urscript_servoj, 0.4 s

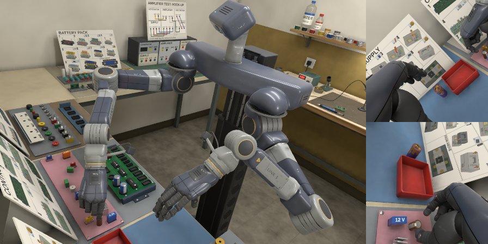R joints 18 87 -100 72 95 -42 -9, 561 34 63, 0 0 -100, 50 87 0, 14, tips 15 26 125, 15 67 126, 7 43 74, -10 40 66, -21 39 60. L joints 74 63 -64 128 56 -83 27, 440 236 191, 19 -4 -98, -96 20 -20, 96, tips 15 12 123, 21 -106 124, 4 -106 125, -13 -107 122, -28 -104 102. Torso joints 560. Base. Camera 832 599 741, -62 -62 -48, -75 64 14
servoj([0.3185, 1.5158, -1.7509, 1.2587, 1.6624, -0.7405, -0.1494]) # right
rq_move(218) # right
set_thumb([0.015, 0.026, 0.125]) # right
set_index([0.015, 0.067, 0.126]) # right
set_middle([0.007, 0.043, 0.074]) # right
set_ring([-0.010, 0.040, 0.066]) # right
set_little([-0.021, 0.039, 0.060]) # right
servoj([1.2841, 1.0910, -1.1249, 2.2407, 0.9824, -1.4569, 0.4730]) # left
rq_move(0) # left
set_thumb([0.015, 0.012, 0.123]) # left
set_index([0.021, -0.106, 0.124]) # left
set_middle([0.004, -0.106, 0.125]) # left
set_ring([-0.013, -0.107, 0.122]) # left
set_little([-0.028, -0.104, 0.102]) # left
set_torso([0.560])
set_base([0.000, 0.000, 0.0000])

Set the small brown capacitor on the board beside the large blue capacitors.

servoj([0.3302, 1.3866, -1.5729, 1.2591, 1.4822, -0.8711, -0.1480]) # right
rq_move(219) # right
set_thumb([0.014, 0.026, 0.125]) # right
set_middle([0.006, 0.043, 0.073]) # right
set_little([-0.021, 0.040, 0.060]) # right
servoj([1.2833, 1.0921, -1.1243, 2.2399, 0.9832, -1.4572, 0.4732]) # left
set_base([0.000, 0.000, 0.0002])
